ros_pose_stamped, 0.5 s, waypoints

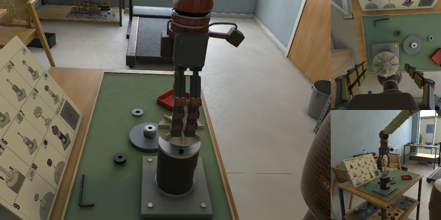R 603 -98 231, 0 0 -100, -25 -97 0, 114. Base. Camera 790 340 568, -27 -77 -57, -95 29 6
pose: {position: {x: 0.6029, y: -0.0980, z: 0.2312}, orientation: {x: 0.992, y: -0.124, z: 0.000, w: 0.001}}
gripper: {position: 0.1144}
base: {forward: 0.0000, left: 0.0000, turn_left: 0.000}

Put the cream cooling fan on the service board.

pose: {position: {x: 0.6026, y: -0.0982, z: 0.2020}, orientation: {x: 0.992, y: -0.124, z: 0.002, w: 0.001}}
base: {forward: 0.0002, left: -0.0001, turn_left: 0.000}
